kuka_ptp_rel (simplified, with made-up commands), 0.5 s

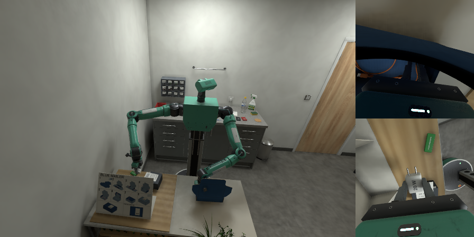R joints 78 71 -99 93 -95 70 -60, 546 -503 1041, -1 0 -100, -99 11 0, 39. L joints 53 17 -80 77 53 -80 65, 590 39 898, 4 1 -100, 8 -100 -1, 16. Torso joints 851. Base. Camera 1514 -89 2122, -87 -8 -49, -10 99 2

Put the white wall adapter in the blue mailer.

R: PTP_REL {A1 0.94, A2 -11.13, A3 -0.73, A4 8.74, A5 -4.54, A6 2.47, A7 17.94}
R: GRIP(33.2)
L: PTP_REL {A1 4.97, A2 6.65, A3 4.05, A4 14.32, A5 6.04, A6 -10.24, A7 2.73}
